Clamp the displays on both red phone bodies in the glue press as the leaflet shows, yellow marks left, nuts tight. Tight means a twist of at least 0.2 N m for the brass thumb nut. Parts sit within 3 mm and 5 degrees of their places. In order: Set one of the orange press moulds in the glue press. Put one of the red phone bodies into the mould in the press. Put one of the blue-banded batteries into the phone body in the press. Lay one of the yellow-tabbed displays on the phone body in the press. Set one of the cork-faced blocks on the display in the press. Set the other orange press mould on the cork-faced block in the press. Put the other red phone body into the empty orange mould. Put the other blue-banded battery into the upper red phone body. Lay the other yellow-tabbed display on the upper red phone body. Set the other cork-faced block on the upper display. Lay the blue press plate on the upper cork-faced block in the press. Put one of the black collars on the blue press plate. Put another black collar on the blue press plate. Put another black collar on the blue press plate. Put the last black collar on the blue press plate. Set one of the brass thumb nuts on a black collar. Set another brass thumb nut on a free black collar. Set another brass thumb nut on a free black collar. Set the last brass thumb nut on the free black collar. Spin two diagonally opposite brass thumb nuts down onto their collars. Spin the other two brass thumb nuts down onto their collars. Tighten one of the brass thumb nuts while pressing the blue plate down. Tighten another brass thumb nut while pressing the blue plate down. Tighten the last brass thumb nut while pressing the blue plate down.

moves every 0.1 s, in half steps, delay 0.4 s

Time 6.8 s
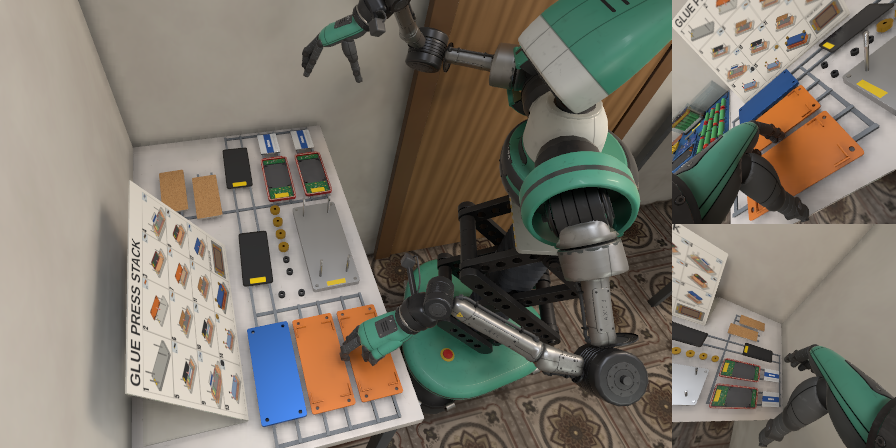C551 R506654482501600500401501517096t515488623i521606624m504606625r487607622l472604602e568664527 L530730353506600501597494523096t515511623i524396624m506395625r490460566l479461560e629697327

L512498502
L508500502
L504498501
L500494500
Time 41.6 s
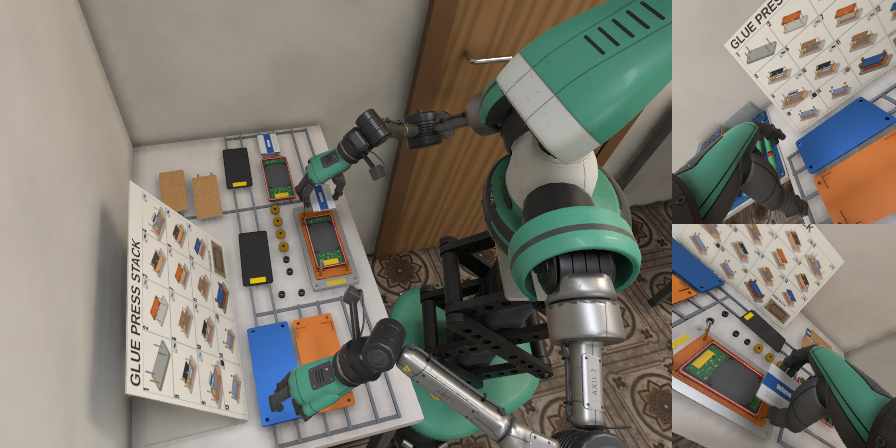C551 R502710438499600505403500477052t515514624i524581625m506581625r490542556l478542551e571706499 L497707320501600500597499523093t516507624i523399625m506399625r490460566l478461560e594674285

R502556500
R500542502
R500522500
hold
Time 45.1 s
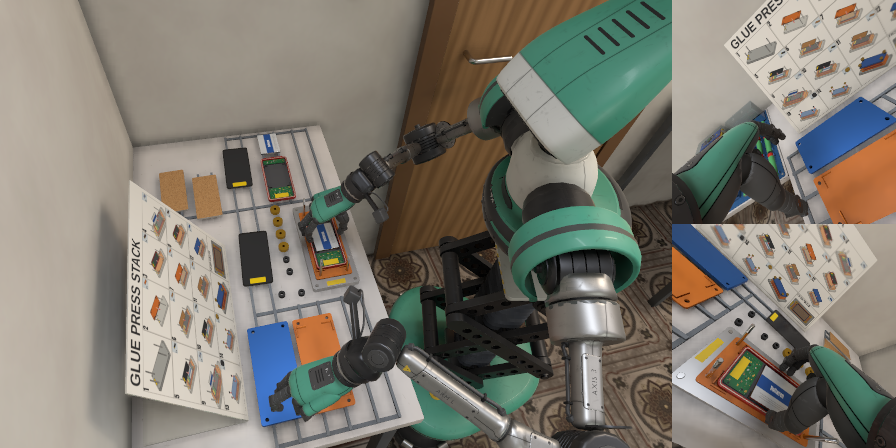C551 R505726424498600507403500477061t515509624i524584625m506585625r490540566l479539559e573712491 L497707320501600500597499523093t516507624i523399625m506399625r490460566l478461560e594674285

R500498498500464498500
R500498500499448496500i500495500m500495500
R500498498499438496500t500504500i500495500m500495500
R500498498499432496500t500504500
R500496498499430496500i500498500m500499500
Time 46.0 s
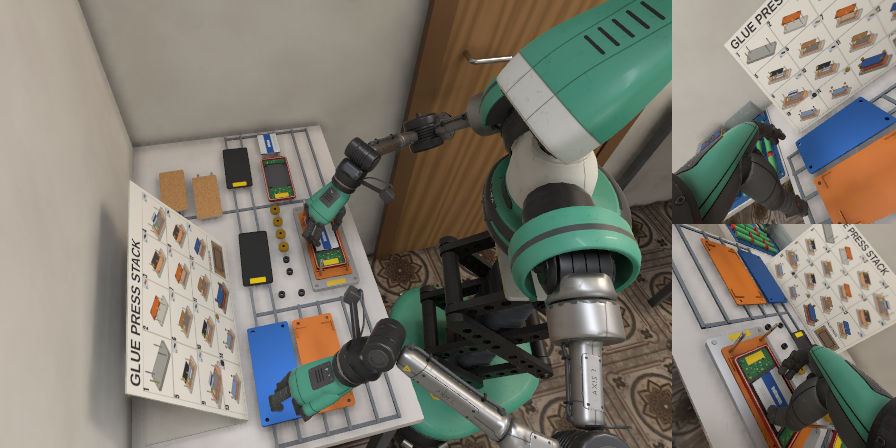C551 R505725423499600506429503430046t515516625i524576625m506577625r490540566l479539560e572708498 L497707320501600500597499523093t516507624i523399625m506399625r490460566l478461560e594674285

R501498496501430496500i500502500m500501500
R501498496501432496500r500500501l500500501
R501498496499444496500t500498500
R500498498499458496500
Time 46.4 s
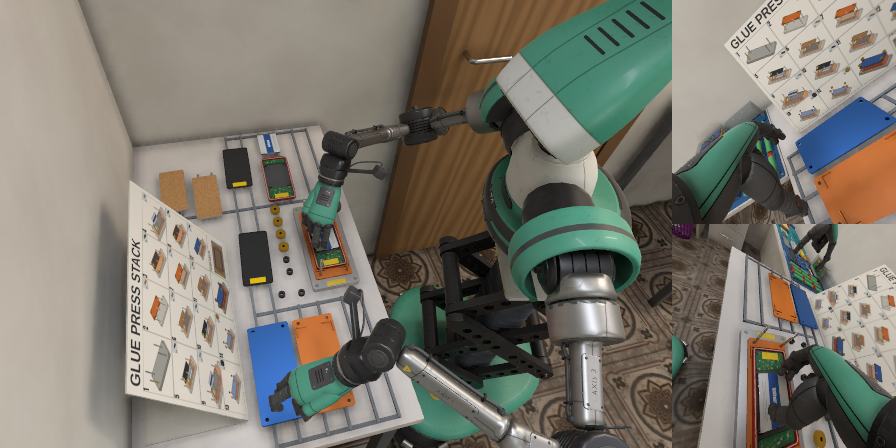C551 R505725423499600505472505404039t515520624i524574625m506575625r490540565l479539559e567703498 L497707320501600500597499523093t516507624i523399625m506399625r490460566l478461560e594674285

R500500500500476498500
hold
hold
hold
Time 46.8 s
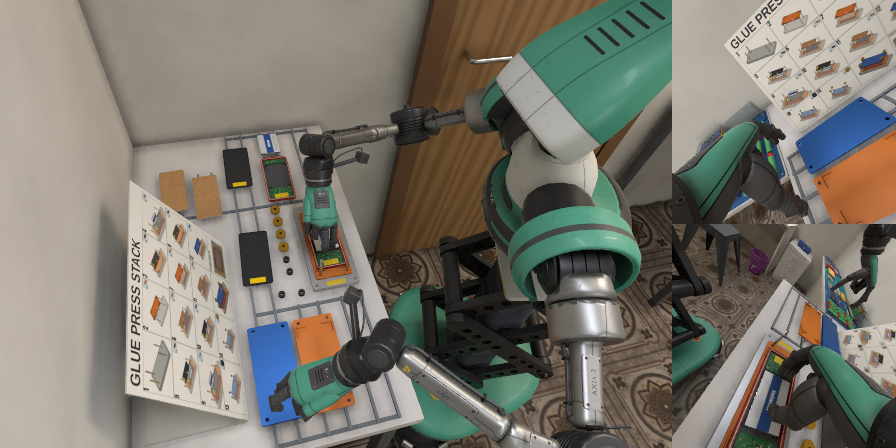C551 R505724422500600505513505401043t515518624i524576625m506576625r490541566l479539560e560698493 L497707320501600500597499523093t516507624i523399625m506399625r490460566l478461560e594674285

R500506500
R500514500
R500514500
R500510500
R502504502
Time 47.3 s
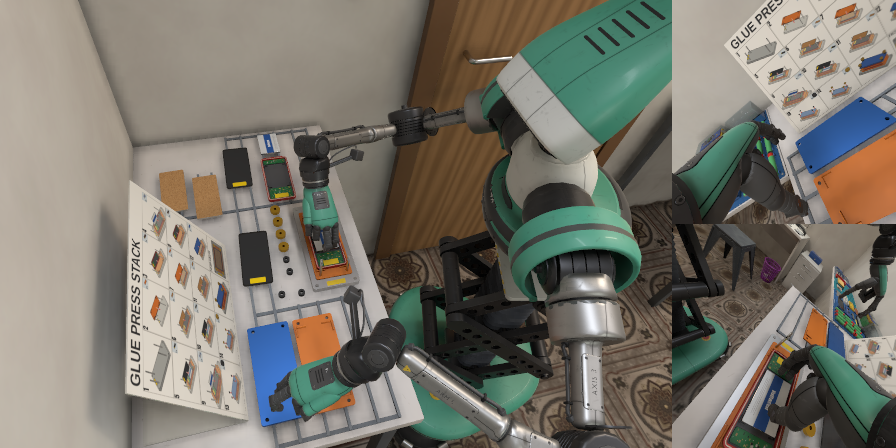C551 R505724422500600505523504403044t515517624i524577625m506576625r490541566l478539560e558697491 L497707320501600500597499523093t516507624i523399625m506399625r490460566l478461560e594674285

R501502504
R499500506
hold
R499498504
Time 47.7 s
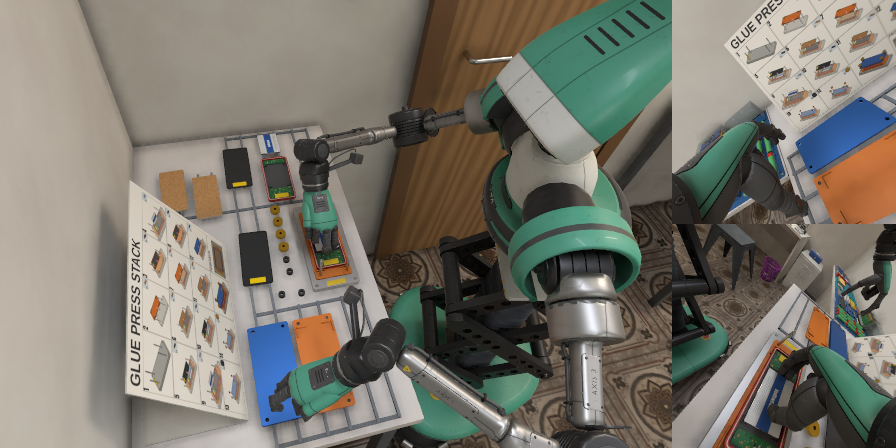C551 R505727422500600505523504403044t515517624i524577625m506576625r490541566l478539560e559698491 L497707320501600500597499523093t516507624i523399625m506399625r490460566l478461560e594674285

R499498504
R499496504
R500494502
R500488500
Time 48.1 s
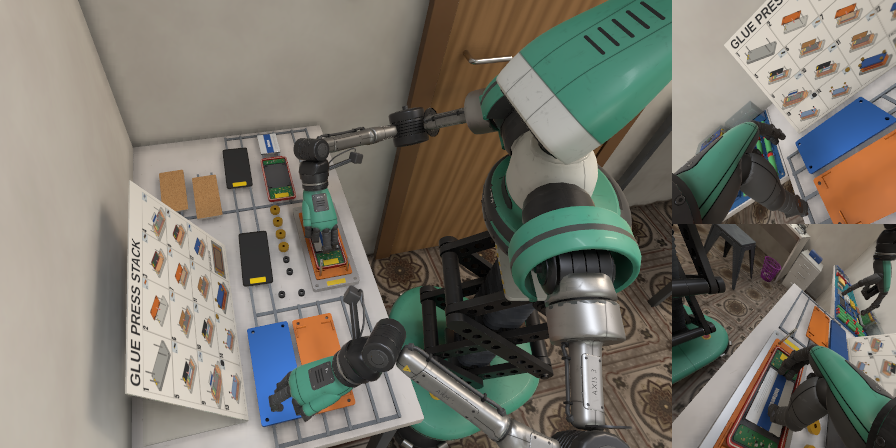C551 R505727423500600505523504403044t515517624i524577625m506576625r490541566l478539560e559698492 L497707320501600500597499523093t516507624i523399625m506399625r490460566l478461560e594674285

R500482500
R500486500
hold
hold
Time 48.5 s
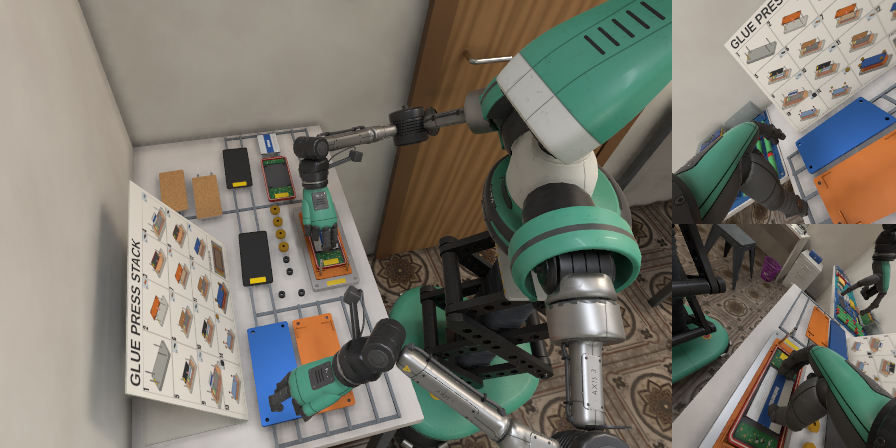C551 R505726423500600505523504403044t515517624i524577625m506576625r490541566l478539560e559698492 L497707320501600500597499523093t516507624i523399625m506399625r490460566l478461560e594674285

R502482500t500497500i500503500m500503500
R500462500t500492500i500508500m500509500
R493440496502506500500t500486500i500513500m500514500
R481430494500514500500t500483500i500516500m500516500
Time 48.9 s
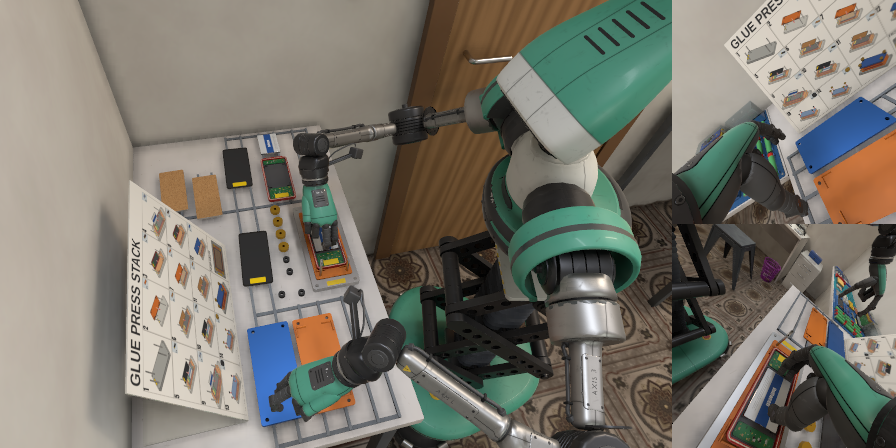C551 R504724423500600505523504403044t515517624i524577625m506576625r490541566l478539560e558697492 L497707320501600500597499523093t516507624i523399625m506399625r490460566l478461560e594674285

R463450491500536500500
R445478487498558502500m500506500
R436494483498568502500t500498500
R432498481498570502500
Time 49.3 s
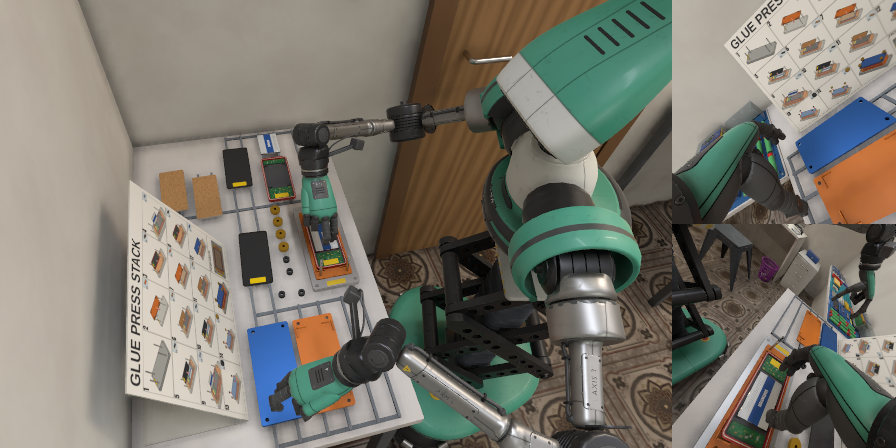C551 R504717423500600505521505402059t515510624i524584625m506584625r490541566l478539560e556695492 L497707320501600500597499523093t516507624i523399625m506399625r490460566l478461560e594674285

R432502481498570502500
R434506481497570504500
R436514483499570504500
R438524484499572504500
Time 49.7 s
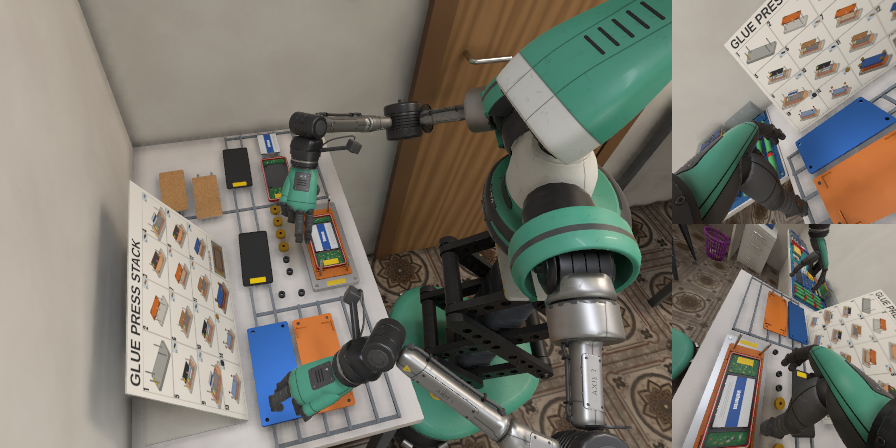C551 R494710421502600504486504401083t515498624i524595625m506595625r490541566l478539560e554692490 L497707320501600500597499523093t516507624i523399625m506399625r490460566l478461560e594674285

R442534484497570504500
R444544483497570504500
R448550486499568504500
R454550487499562504500
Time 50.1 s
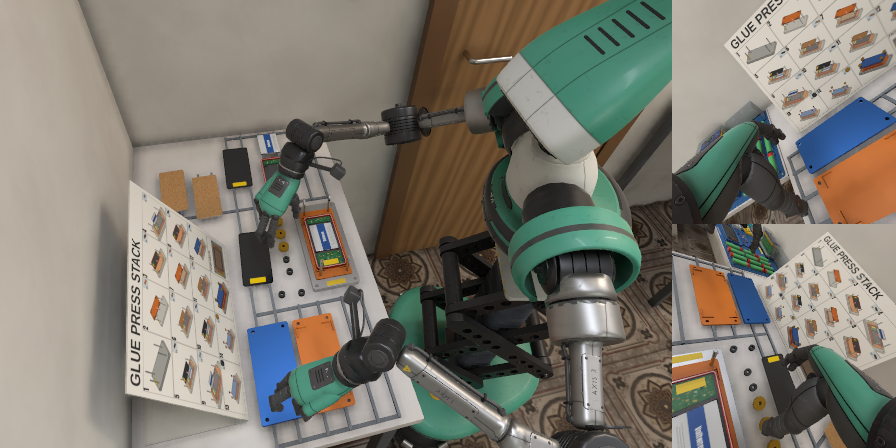C551 R478712416503600502434503425083t515498625i524595625m506595625r490541566l478539560e552692485 L497707320501600500597499523093t516507624i523399625m506399625r490460566l478461560e594674285

R469542490499544504500
R487530495502526502500
R496516499502512502500
hold
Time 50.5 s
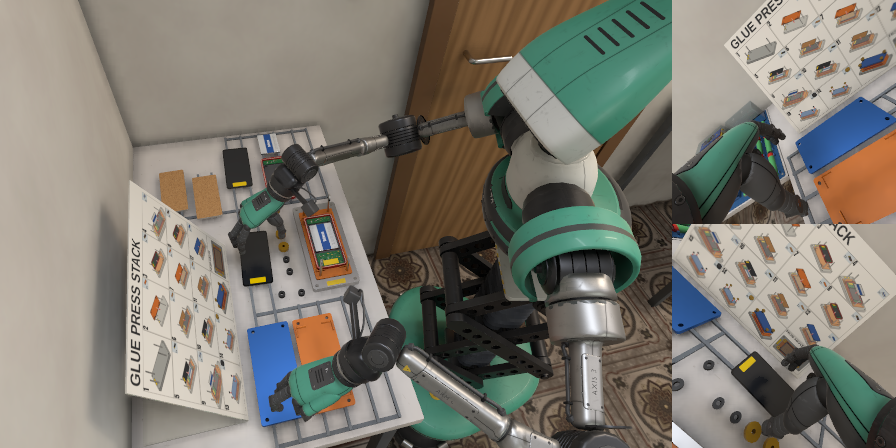C551 R466721413502600499406502466083t515498625i524595625m506595625r490541566l478539560e551693477 L497707320501600500597499523093t516507624i523399625m506399625r490460566l478461560e594674285

hold
R500500502500500500500
R500502502
R502512502
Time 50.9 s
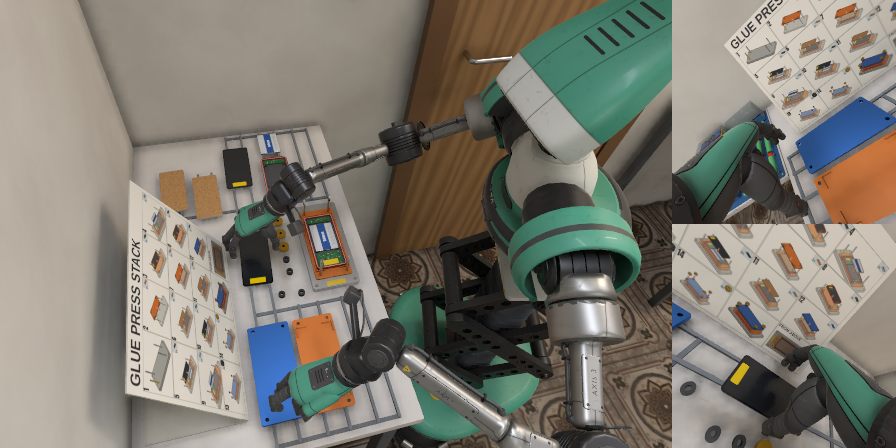C551 R463727412501600499402500483083t515498625i524595625m506595625r490541566l478539560e551694471 L497707320501600500597499523093t516507624i523399625m506399625r490460566l478461560e594674285

R502522502
R502526500
R500524500e502502502
R500520500
R500516500
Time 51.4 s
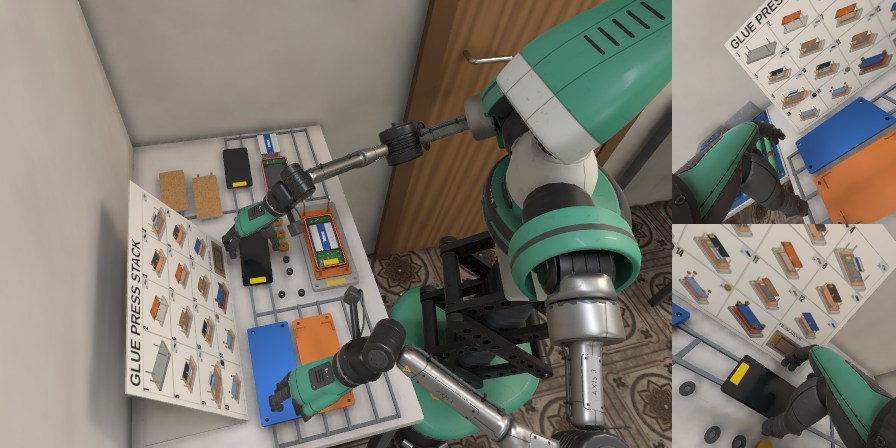C551 R463728412500600499402500482083t515498625i524595625m506595625r490541566l478539560e551695471 L497707320501600500597499523093t516507624i523399625m506399625r490460566l478461560e594674285

R502510498
R500504500
hold
hold
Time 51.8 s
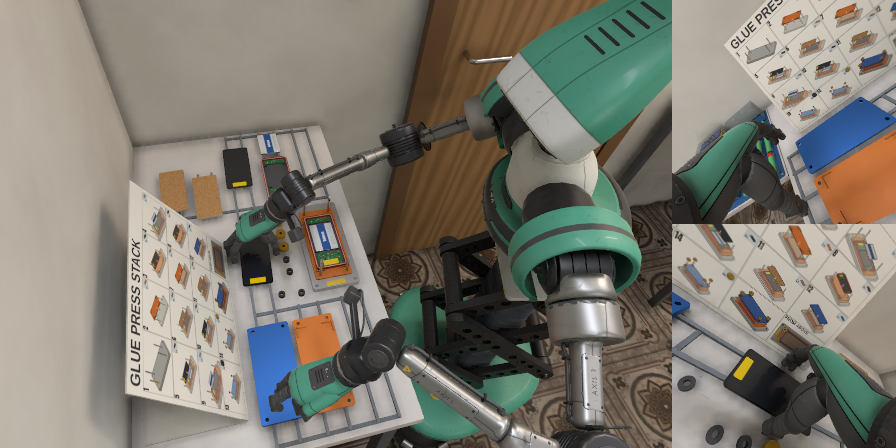C551 R463733413500600499402500483083t515498625i524595625m506595625r490541566l478539560e552696472 L497707320501600500597499523093t516507624i523399625m506399625r490460566l478461560e594674285

Rt500502500i500497500m500497500
Rt500508500i500491500m500495500
Rt500511500i500495500m500494500
Rt500505500i500495500
Rt500504500i500496500m500495501
